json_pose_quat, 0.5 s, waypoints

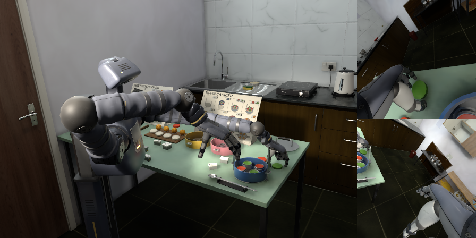R 462 -270 323, 0 0 -100, 100 0 0, 96, tips 15 -12 123, 21 106 124, 4 106 125, -13 107 122, -28 104 102. L 773 216 14, 0 0 -100, -100 1 0, 42, tips 15 -8 124, 15 -86 125, 6 -44 74, -10 -40 66, -22 -39 60. Base. Camera 440 -1147 764, -11 94 -33, 99 9 -7
{"right": {"position": [0.462, -0.270, 0.323], "rotation": [0.000, -0.707, -0.707, 0.000], "gripper": 0.096, "thumb": [0.015, -0.012, 0.123], "index": [0.021, 0.106, 0.124], "middle": [0.004, 0.106, 0.125], "ring": [-0.013, 0.107, 0.122], "little": [-0.028, 0.104, 0.102]}, "left": {"position": [0.773, 0.216, 0.014], "rotation": [0.001, -0.704, 0.710, -0.003], "gripper": 0.042, "thumb": [0.015, -0.008, 0.124], "index": [0.015, -0.086, 0.125], "middle": [0.006, -0.044, 0.074], "ring": [-0.010, -0.040, 0.066], "little": [-0.022, -0.039, 0.060]}, "base": [0.000, 0.000, 0.000]}

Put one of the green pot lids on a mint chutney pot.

{"left": {"position": [0.773, 0.217, 0.013], "rotation": [0.000, -0.705, 0.710, -0.001], "gripper": 0.029, "thumb": [0.015, -0.016, 0.124], "index": [0.015, -0.076, 0.125], "ring": [-0.010, -0.040, 0.065], "little": [-0.021, -0.039, 0.059]}}
